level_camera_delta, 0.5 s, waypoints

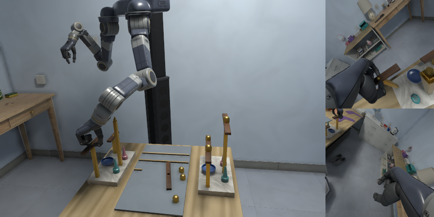R -619 205 1563, 0 100 1, -46 1 -89, 15, tips 15 26 124, 15 68 125, 6 43 74, -10 41 66, -21 39 59. L -302 443 811, -2 100 0, 98 2 -21, 7, tips 18 -31 107, 18 -61 108, 7 -44 64, -10 -42 57, -22 -41 52. Base. Camera 605, -2 34 94, 100 5 0

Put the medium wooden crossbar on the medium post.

R500500500500500500501t500500500i500500500m500500500r500500500l500500499 L500501500500500500507t500505501i500495500m500500500r500500500l500500500 B500500500
